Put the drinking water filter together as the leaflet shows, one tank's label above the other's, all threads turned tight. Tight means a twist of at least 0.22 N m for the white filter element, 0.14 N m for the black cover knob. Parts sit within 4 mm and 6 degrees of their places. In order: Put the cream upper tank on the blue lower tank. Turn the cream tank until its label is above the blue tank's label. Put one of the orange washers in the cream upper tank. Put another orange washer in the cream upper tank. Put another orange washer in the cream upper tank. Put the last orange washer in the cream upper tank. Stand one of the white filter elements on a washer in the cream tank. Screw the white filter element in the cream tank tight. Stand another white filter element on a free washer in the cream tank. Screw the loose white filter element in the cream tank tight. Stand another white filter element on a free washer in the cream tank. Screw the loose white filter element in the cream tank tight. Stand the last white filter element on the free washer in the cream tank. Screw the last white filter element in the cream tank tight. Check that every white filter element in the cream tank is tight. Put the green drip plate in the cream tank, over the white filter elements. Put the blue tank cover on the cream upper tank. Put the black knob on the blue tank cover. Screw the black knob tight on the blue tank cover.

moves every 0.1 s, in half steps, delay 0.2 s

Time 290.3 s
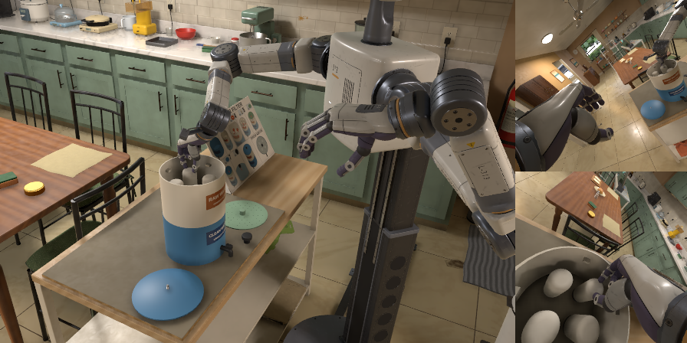C529 R452669561500600499432501573011t513529624i515566625m506544568r490541561l479540555e477602623 L531583416463591517582541461050t515486625i521421625m504421625r487420621l473418610e615612412

R498506499502572501500e488472458
Rm500500501
hold
hold
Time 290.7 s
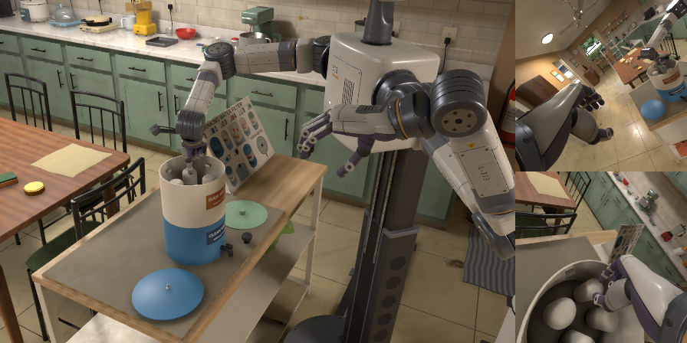C529 R452669561500600500495500600011t513529624i515567625m506543569r490541561l479540555e473597610 L531583416463591517582541461050t515486625i521421625m504421625r487420621l473418610e615612412

R497504501t503505499
R496492500t501503500i500497500e497482496
R496482500500494500500t499500500i500501500e496460498
R497482501499454502500t500499500e496434507
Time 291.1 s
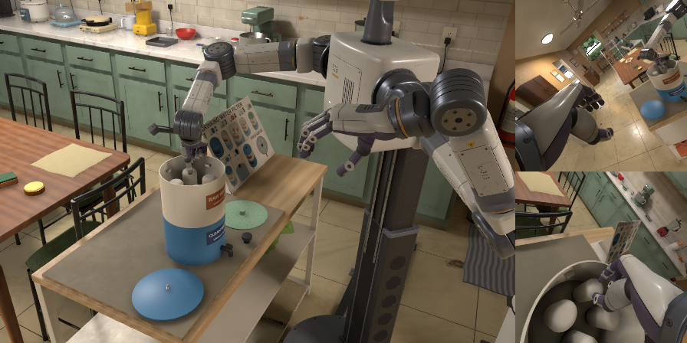C529 R452669561500600500498500600011t514529624i515566625m506543569r490541561l479540555e473596609 L531583416463591517582541461050t515486625i521421625m504421625r487420621l473418610e615612412

R499492502500412500500t500498500i500499500m500500502r500500502l500500501e501438521
R503498504500386500500i500499500m500500502l500500502e507452542
R502496501500384500500m500500502l500499502
R502500501500382500500m500500502r500500502l500499502
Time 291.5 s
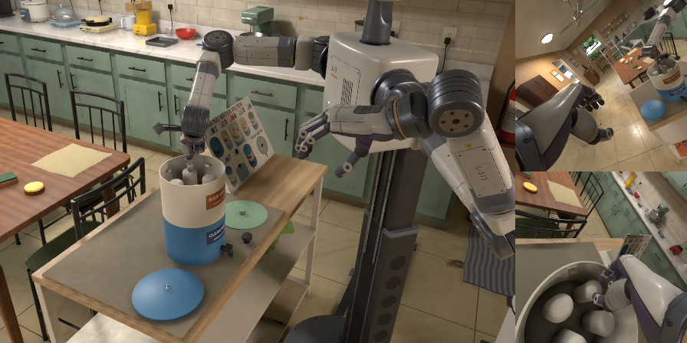C529 R451666561500600500458500591011t514529624i515566625m506543570r490541562l479540556e473585613 L531583416463591517582541461050t515486625i521421625m504421625r487420621l473418610e615612412

R499502502500380500500t501499501m500500502l500500502e528472585
R500500500498382499500m500500502r500500502l500500502e539486602
R500500500498380499500m500501502e551506610
R500500500498382499500e557516611
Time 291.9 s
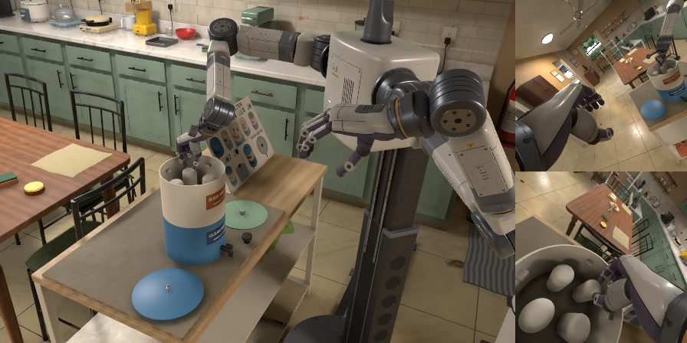C529 R451666561500600500405500530011t514528624i516566625m506543573r490541565l478539559e478580630 L531583417463591517582541461050t515486625i521421625m504421625r487420621l473418610e615612413

R499498502499384502500
R498498504497396501500
R497502501498410499500
R496500498498422499500e505446496
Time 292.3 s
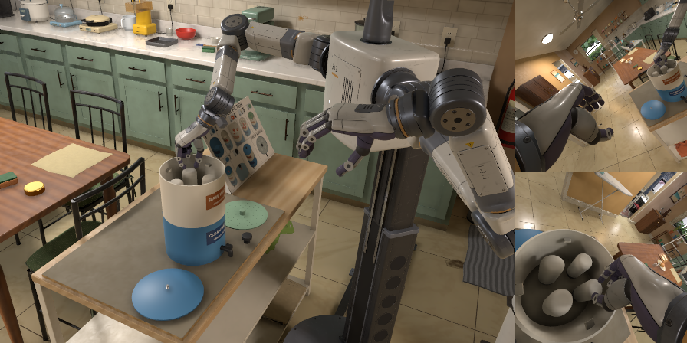C529 R452666561501600501409501459012t515528625i516566625m506544574r490541566l478539560e486581645 L531583417463591517582541461050t515486625i521421625m504421625r487420621l473418610e615612413

R497498496497440501500
R496496500497458501500
R497498501500466500500e490462472
R496500503502470501500
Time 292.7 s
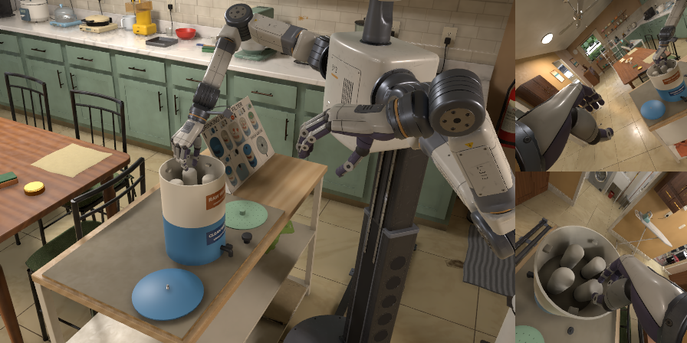C529 R452666561500600500445500417012t515528625i516566625m506544574r490541566l478539560e488572646 L531583417463591517582541461050t515486625i521421625m504421625r487420621l473418610e615613412

R498502499500468500500
R500502500500468500500
R502502501498466499500e509564530
R500500500500452500500e509576527
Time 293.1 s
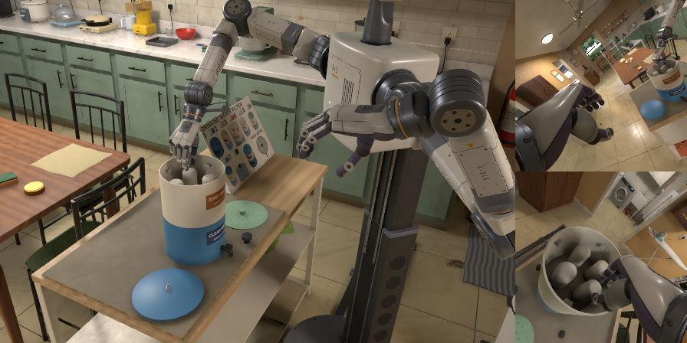C529 R451666561500600500468500405012t515528625i516566625m506544574r490541566l478539560e488572645 L531583416463591517582541461050t515486625i521421625m504421625r487420621l473418610e615612412

R500500500500432500500e499584511
R499500502500418500500
R500500500500402500500
R499498497500390500500
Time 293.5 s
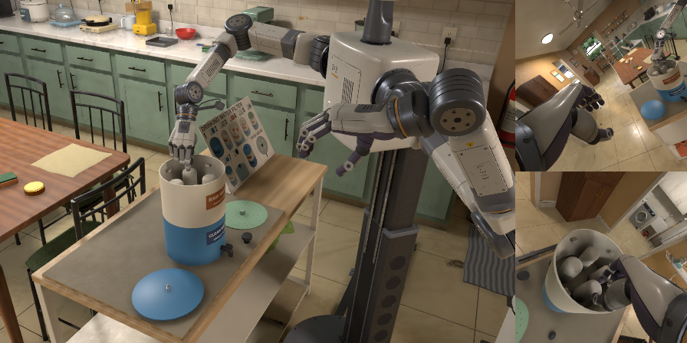C529 R451666561500600500505500400012t515528625i516566625m506544574r490541566l478539560e487587647 L531583417463591517582541461050t515486625i521421625m504421625r487420621l473418610e615612412

R499500497500380500500e451522412
R499500497500380500500
R501500498500378500500e457504396
R500500500502380501500e465494398
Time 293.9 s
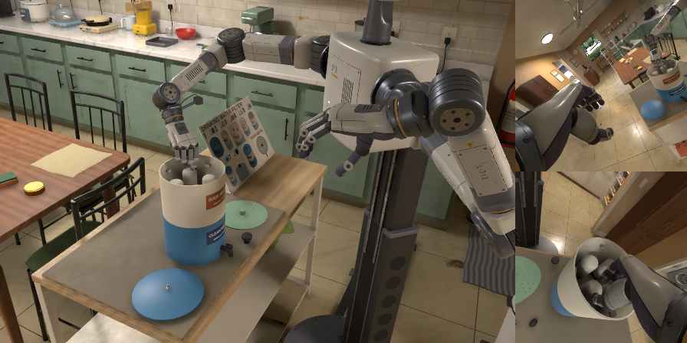C529 R451666561500600500565500424012t515528625i516566625m506544574r490541566l478539560e481592636 L531583417463591517582541461050t515486625i521421625m504421625r487420621l473418610e615612412

R499500502502380501500e472482402
R499500502504380502500
R497500501504380502500e485482425
R497500501503384504500
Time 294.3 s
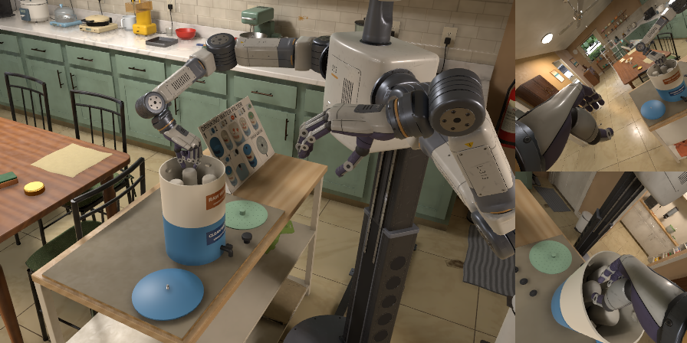C529 R452666561501600499600499499012t515528625i516566625m506544574r490541566l478539560e474591616 L531583417463591517582541461050t515486625i521421625m504421625r487420621l473418610e615612412

R497514501504420502500
R499528502502470501500
R499526502502534501500e503514504
R498514504499586502500e503518529
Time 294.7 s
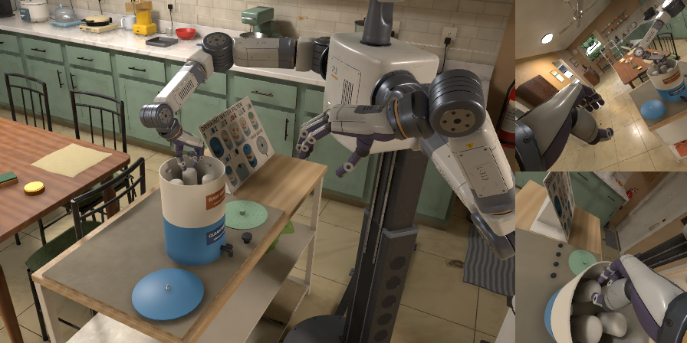C529 R452667561500600500575500566012t515528625i516566625m506544574r490541566l478539560e472589606 L531583416463591517582541461050t515486625i521421625m504421625r487420621l473418610e615612412

R498514504500614500500t501501500i500501500e509520552
R497512505501622498500t503507499i500495499m500500499l501500499e513528570
R497512505501620498500t504508498i500494499m500500497r500500498l501500498e520522583
R499512506501622498500r500500497l501500497e527512595
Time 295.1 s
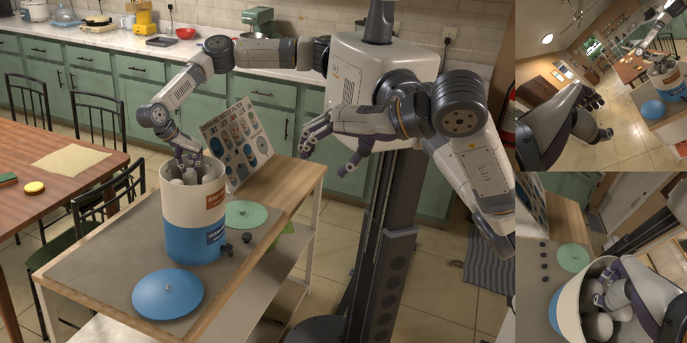C529 R452669560499600499599501516013t512528624i516567625m506544574r490541566l478539560e473593614 L531583416463591517582541461050t515486625i521421625m504421625r487420621l473418610e615612412

R501512507501622498500m500500497e535502602
R502512505501622498500t505507499m500500498r499500498l500501498e543500604
R502512505501622498500m500500498e548494599
R502512505501620498500e547482588
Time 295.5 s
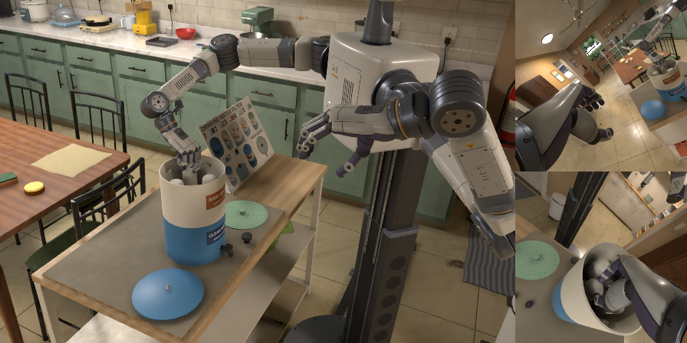C529 R451669560500600500579500438012t512528624i515566625m507544571r491541563l479539557e480593633 L531583416463591517582541461050t515486625i521421625m504421625r487420621l473418610e615612412

R503510506498606499500e541478569
R504512505500592500500r500500499e532472551
R503512504501580498500t506506499m500500499l500500499e520468531
R504510502499570497500e512464515
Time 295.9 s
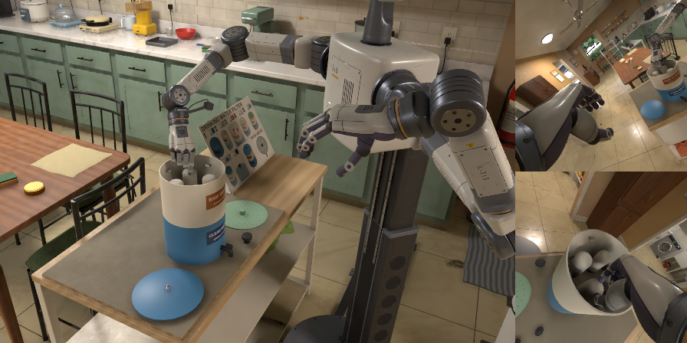C529 R451669561499600500513500401011t512529624i515567625m507544569r490541562l479540556e488589647 L531583417463591517582541461050t515486625i521421625m504421625r487420621l473418610e615612412

R505510503498560499500r500501499e507466508
R506510501498554499500m500500499e504482505
R506510501499550497500e502496501
R507510499499550497500
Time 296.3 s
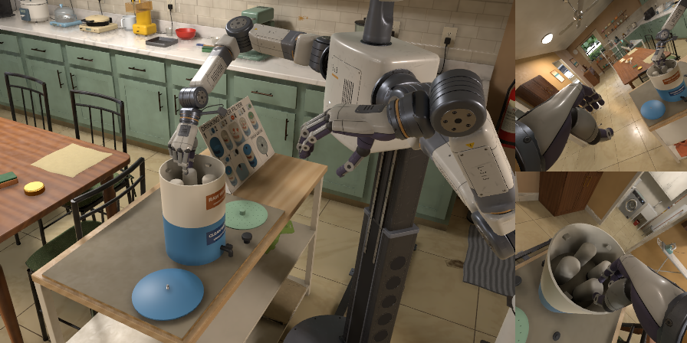C529 R451669561499600500472500404011t513529624i515567625m507544569r490541561l478540555e489583649 L531583417463591517582541461050t515486625i521421625m504421625r487420621l473418610e615613412

R507512499501558498500
R505510498501570498500
R504510500498578499500
R503510499498590499500e483540476
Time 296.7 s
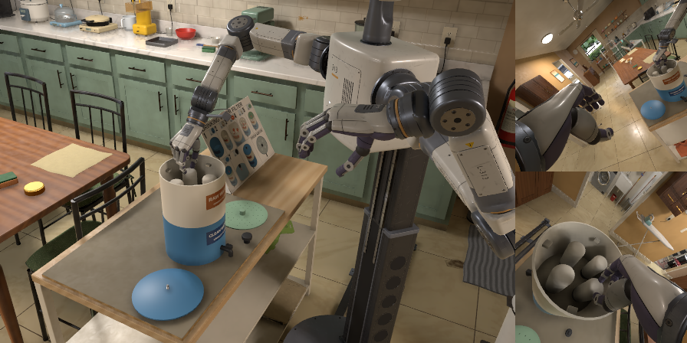C529 R451669561500600501435500424011t513529624i515567625m507544568r490541560l478540555e491587651 L531583417463591517582541461050t515486625i521421625m504421625r487420621l473418610e615612412

R504510497498606499500e465532450
R502510496500616500500e451530425
R502510496500620500500e449536408
R500510496500620500500e453538404
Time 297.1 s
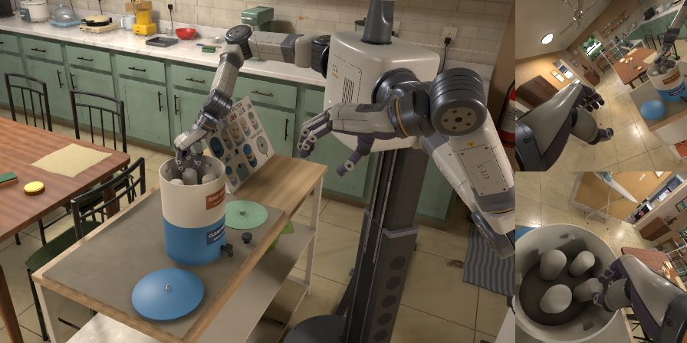C529 R451669562500600500405500470011t514529624i515567625m507544568r490541560l478540555e488592646 L531583417463591517582541461050t515486625i521421625m504421625r487420621l473418610e615612412

R500508496500622500500e460540403
R499508497500620500500e471542408
R497508496500622500500e479540415
R497510496501620498500e479506419
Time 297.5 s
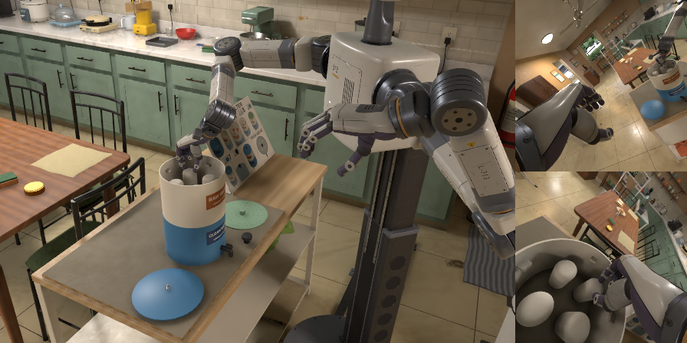C529 R452669562500600500414500550011t514529624i515567625m507544568r490541560l478540555e479599629 L531583417463591517582541461050t515486625i521421625m504421625r487420621l473418610e615612412

R496510498501618498500e477470423
R496508498502588501500e484468444
R496508500502542501500e493484474
hold
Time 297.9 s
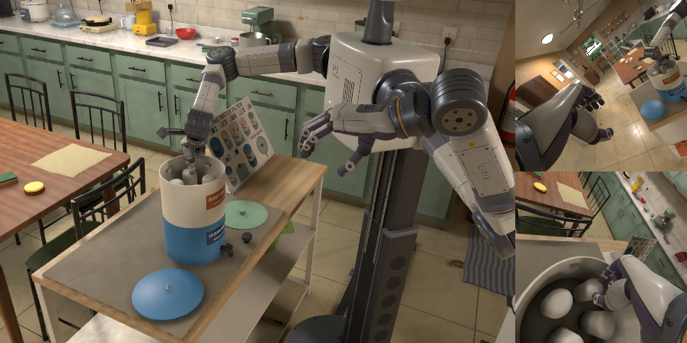C529 R452669561501600500488500599011t514529624i515567625m507544568r490541560l478540555e473598610 L532583416463591517582541461050t515486625i521421625m504421625r487420621l473418610e615612412

hold
R496508503499502502500
hold
hold
